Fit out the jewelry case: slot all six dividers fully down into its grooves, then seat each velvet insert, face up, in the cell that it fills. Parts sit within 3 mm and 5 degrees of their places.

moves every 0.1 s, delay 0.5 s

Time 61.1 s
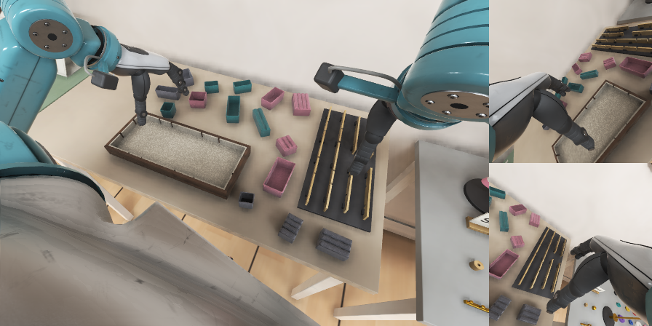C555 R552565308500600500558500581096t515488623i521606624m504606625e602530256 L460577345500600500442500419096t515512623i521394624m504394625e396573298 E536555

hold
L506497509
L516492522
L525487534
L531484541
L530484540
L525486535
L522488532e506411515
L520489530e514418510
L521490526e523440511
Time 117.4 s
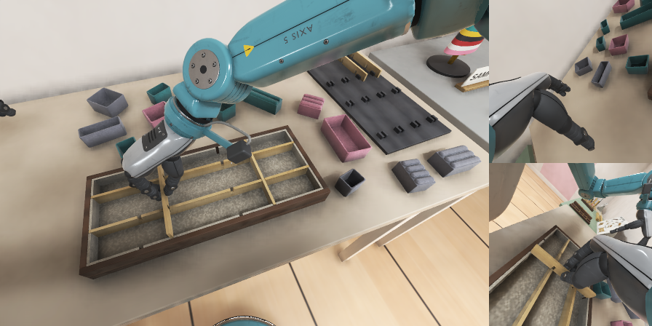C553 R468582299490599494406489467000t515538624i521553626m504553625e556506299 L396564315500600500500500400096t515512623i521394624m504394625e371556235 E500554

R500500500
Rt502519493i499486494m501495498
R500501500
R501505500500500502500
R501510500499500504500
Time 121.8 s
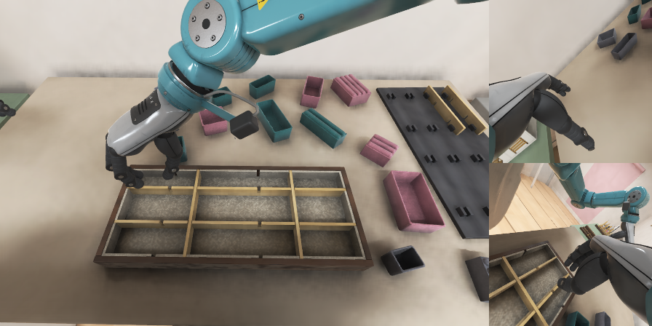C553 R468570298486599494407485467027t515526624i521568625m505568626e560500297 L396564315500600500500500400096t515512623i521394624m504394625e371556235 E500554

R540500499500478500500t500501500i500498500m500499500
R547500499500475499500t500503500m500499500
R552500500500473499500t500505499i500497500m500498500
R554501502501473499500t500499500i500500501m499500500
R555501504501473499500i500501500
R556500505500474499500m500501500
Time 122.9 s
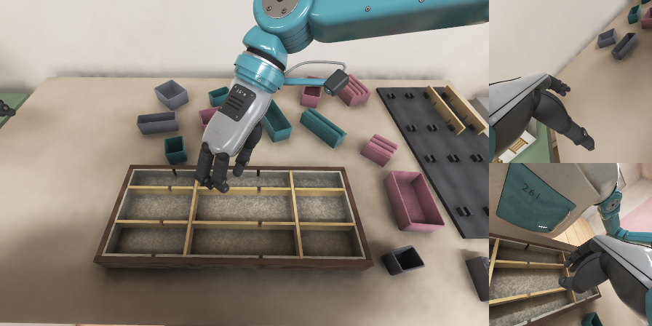C553 R497570298491599490436486424020t515530624i521565626m504565625e579509299 L396564315500600500500500400096t515512623i521394624m504394625e371556235 E500554

R555500515501477499500
R554500518500477499500
R554500519500477499500e510499495
R553500520501478499500e506490494
R552500522501478499500e502485494
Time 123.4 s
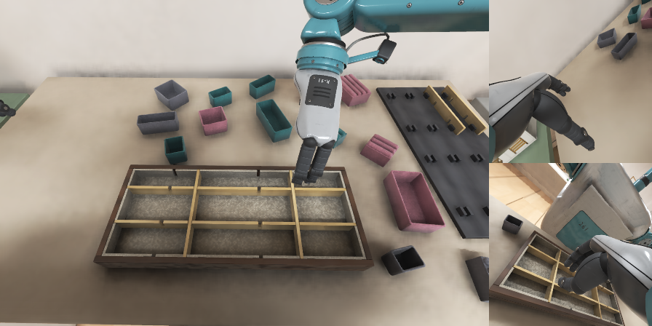C553 R527570303497599487476487404024t515527624i521566625m504566625e590512297 L396565315500600500500500400096t515512623i521394624m504394625e371556235 E500554

R552500523501478499500e502487494
R552500525501478499500e501487494
R551499526501478499500e500488495
R550499527501477499500e503495496
R550499528501477499500e505499497
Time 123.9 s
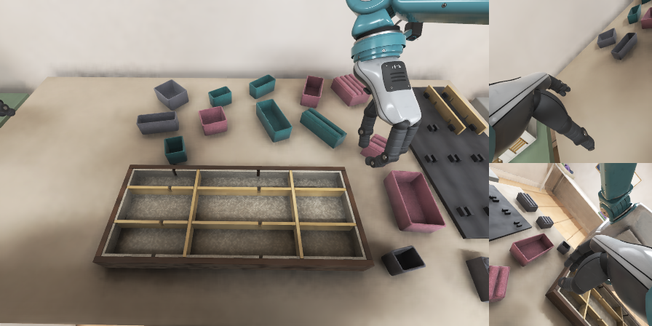C553 R558570313501599488520488403024t515527624i521566625m504566625e596512293 L396564315500600500500500400096t515512623i521394624m504394625e371556235 E500554

R550500529501478499500e507502497
R549499529502478499500
R548501530501477500500
R548500532501477500500
R548500532501476499500
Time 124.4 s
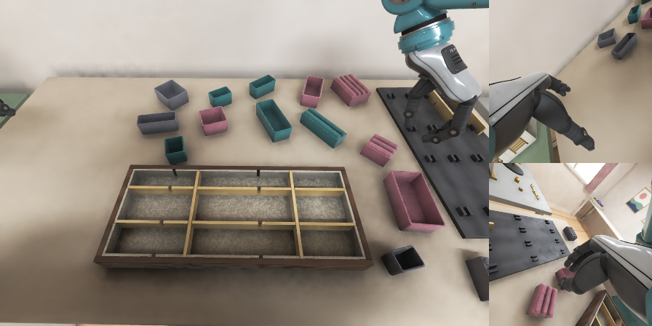C553 R585570326505599491556489418024t515527624i521566625m504566625e598506291 L396564315500600500500500400096t515512623i521394624m504394625e371556235 E500554

R547499533502476499500e510511498 Le499500500
R547500533501475500500e511515497
R547504533501475500500e511520500
R544508531501475500500e510522499
R530517523501478499500e512523498
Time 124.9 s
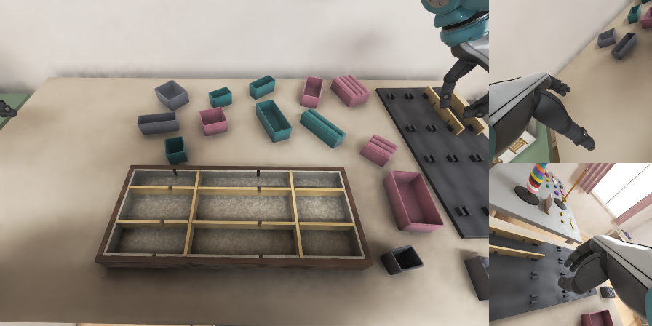C553 R611571342507600494584490446024t515527624i521566625m504566625e601509290 L396565315500600500500500400096t515512623i521394624m504394625e371556235 E500554

R515522515502483499500
R505516508502491500500
R501506503501497500500
hold
hold
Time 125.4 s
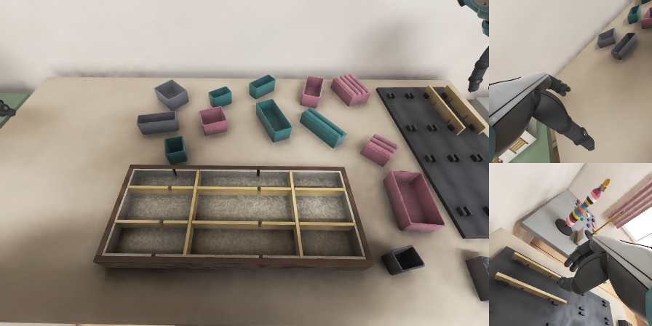C553 R635572358508600498599492486024t515527624i521566625m504566625e606518290 L396564315500600500500500400096t515512623i521394624m504394625e371555235 E500554

hold
hold
hold
R500500499
hold
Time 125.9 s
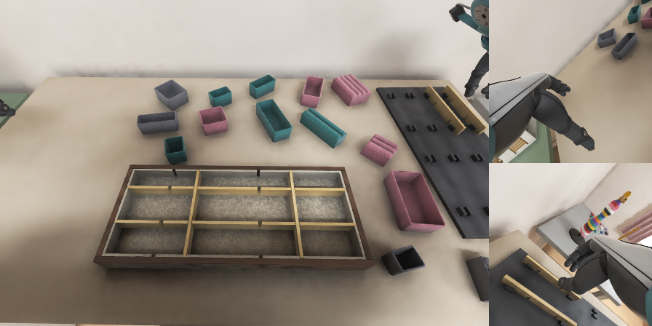C553 R639578362508600500600492502024t515527624i521566625m504566625e609522289 L396564315500600500500500400096t515512623i521394624m504394625e371555235 E500554

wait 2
R499514500t500504500i500496500m500495500
R499527500
R500527500t500504500i500496500m500495500
R500517500t500503500i500496500m500495500
R499508500t500503500i500496500m500495500
Rt500503500i500496500m500495500
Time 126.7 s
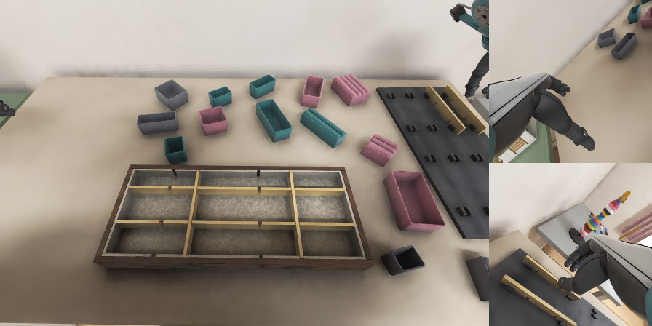C553 R639578362509600500600491502024t515527624i521566625m504566625e609522288 L396564315500600500500500400096t515512623i521394624m504394625e371555235 E500554

R500501500t500503500i500495500m500495500
Rt500504500i500495500m500495500
Ri500495500m500495500
Ri500495500m500500499
Rt500503499i499498499m500498499
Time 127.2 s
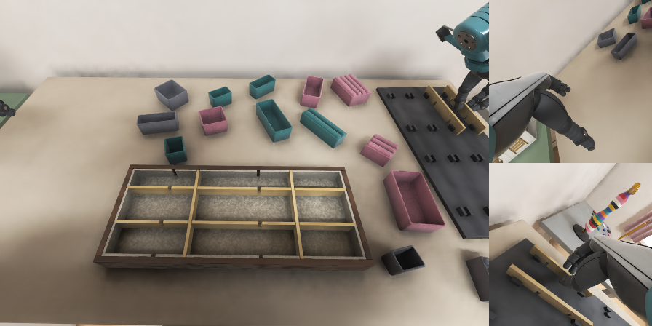C553 R639588362509600500600491502011t516533624i521560625m504558625e609527289 L396564315500600500500500400096t515512623i521394624m504394625e371555235 E500554

R500499500t501511496i499494497m500495497
R500491500t501518493i499490495m500493497
R500482500t502518493m500493496
R499473500i499489495m501492496
R497468498
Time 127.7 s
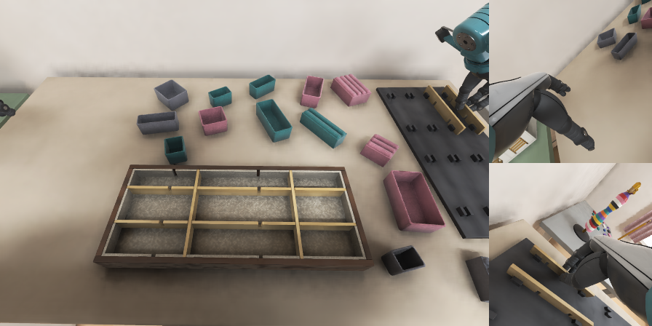C553 R639588362509600500600491502003t516536624i521554626m504553626e609527289 L396564315500600500500500400096t515512623i521394624m504394625e371555235 E500554

R485465492
R471468484m500493497
R458479478
R452492474
R450499473
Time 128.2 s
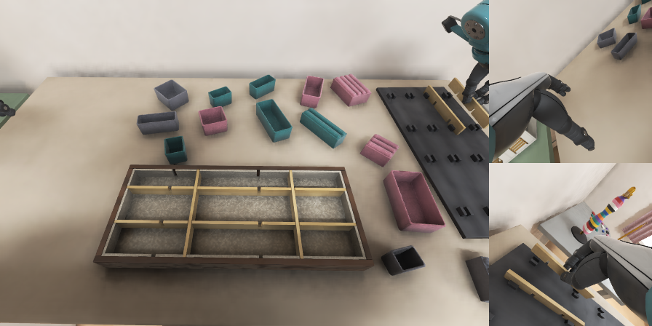C553 R639581362509600500600491502000t516538624i521553625m504553625e609524289 L396564315500600500500500400096t515512623i521394624m504394625e371555235 E500554

R449501472
R448500472
R448500473499501500500e491490504 Le500499500
R449501473e484483507
R449501473499501501500e479478508
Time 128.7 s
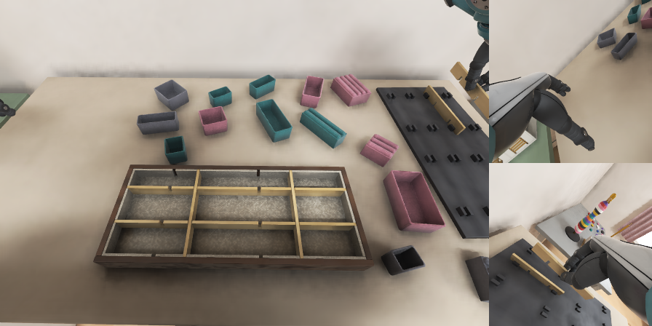C553 R622569353509600501600491502000t516538624i521553625m504552625e613515283 L396564315500600500500500400096t515512623i521394624m504394625e371555235 E500554

R449501473e477480509
R448500472e472481511
R448501472499501500500e469481511
R449501473e471490513
R449500473t500517494
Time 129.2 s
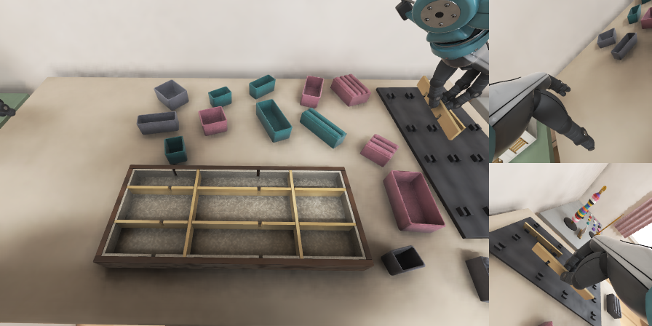C553 R596569339510600501600490501000t516538624i521553625m504552625e611510283 L396564315500600500500500400096t515512623i521394624m504394625e371555235 E500554

R449501472499501501500
R448501472
R447501473
R448501473
R448501472e452497507
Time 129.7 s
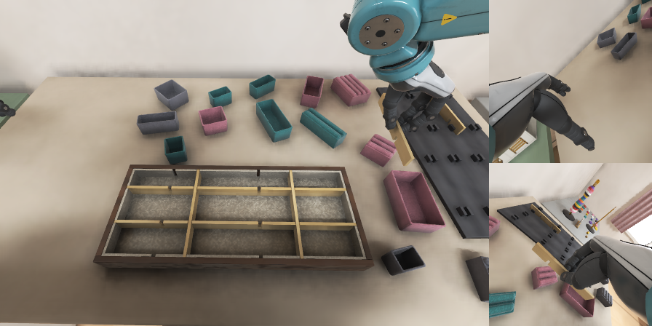C553 R569569324509600501600490501000t516538624i521553625m504552625e597501288 L396564315500600500500500400096t515512623i521394624m504394625e371555235 E500554

R448501472e451497504
R448501473e449499501
R448503472499501501500e451510503
R451506474e457524507
R463512480e468531509
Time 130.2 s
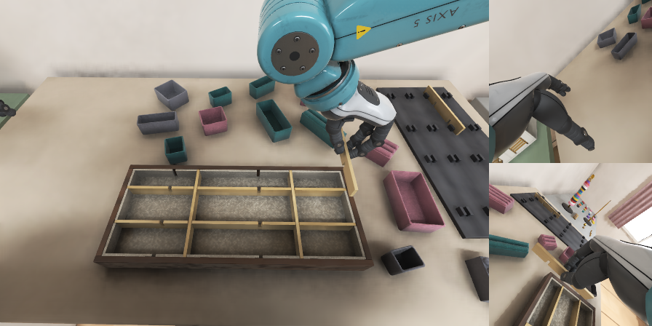C553 R542569310509600501600491500000t515538624i521553625m504552625e577499295 L396565315500600500500500400096t515512623i521394624m504394625e371555235 E500554

R477517487e479531508
R489513494
hold
hold
hold
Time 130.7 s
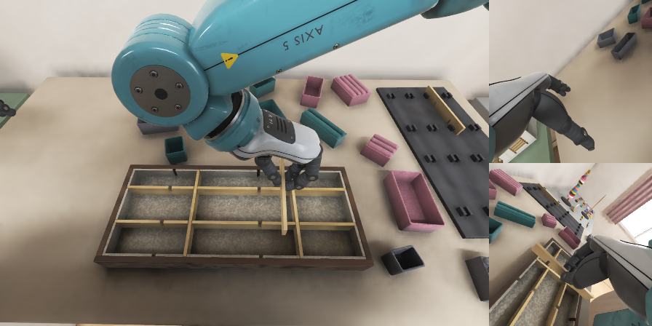C553 R518569297509600500600491499000t515538624i521553625m504552625e552503297 L396565315500600500500500400096t515512623i521394624m504394625e371555235 E500554

hold
hold
R501504500502499501500
R501508500503498502500
R501510500504497502500e503507503
